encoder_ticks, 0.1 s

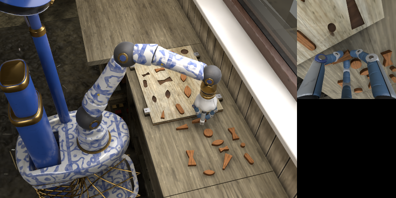R joints -18 29 -50 82 22 80 27, 524 -133 839, 0 0 -100, 52 -86 0, 20, tips 0 -18 147, 17 9 147, -14 9 147. Torso joints 273. Base. Camera 90 -921 1943, 16 64 -75, 97 -25 0
1847,2377,1483,2976,2298,2954,2350,20,0,-18,147,17,9,147,-14,9,147,273,0,0,2048

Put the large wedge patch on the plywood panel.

1793,2335,1491,2987,2264,2969,2350,5,0,-14,145,16,8,146,-9,4,144,273,0,0,2048
